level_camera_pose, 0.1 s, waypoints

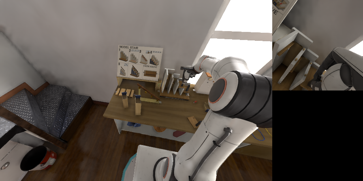R 424 520 625, 3 100 3, 23 -4 97, 0, tips 21 50 176, 23 79 178, 9 64 89, -15 60 80, -31 60 72. Base. Camera 718, 0 71 70, 100 0 0
R606630406503600503523496597000t500500500i500500500m500500500r500500500l500500500 B500500500

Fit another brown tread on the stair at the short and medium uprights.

R606631406503600504523496597001t502514496i503485495l501500500 B500500501
